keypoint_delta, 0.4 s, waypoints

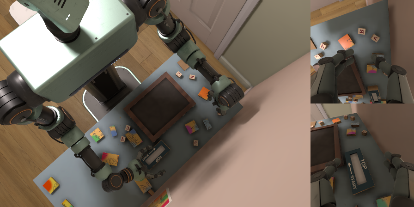R 0 1270 -47, 73 59 36, 44 0 -90, 105, tips 0 -62 146, 12 60 147, -12 60 147. L 275 1238 208, -4 100 4, 41 5 -91, 40, tips 0 29 146, 12 -28 147, -12 -28 146. Base. Camera 1361, 0 99 17, 100 0 0

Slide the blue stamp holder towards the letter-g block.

R497513479432500530500500567t500500500i500500500m500500500 L499500500503500496499499505t500500500i500500500m500500500 B500500500
